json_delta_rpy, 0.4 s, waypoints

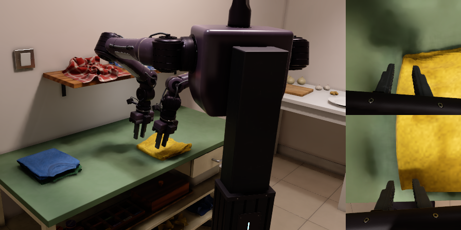R 382 172 854, 11 17 -98, 56 -83 -8, 31. L 499 251 854, 4 13 -99, 55 -83 -8, 31. Base. Camera -1006 477 1492, 91 -23 -33, -23 -97 4

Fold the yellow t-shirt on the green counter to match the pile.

{"right": {"position": {"x": 5.5, "y": -8.6, "z": 10.8}, "rotation": {"roll": -1.0, "pitch": -0.1, "yaw": -0.1}}, "left": {"position": {"x": 5.7, "y": -7.7, "z": 11.4}, "rotation": {"roll": -0.8, "pitch": -0.6, "yaw": 0.0}, "grip": 0.31}, "base": {"forward": 0.0, "left": 0.1, "turn_left": 0.0}}
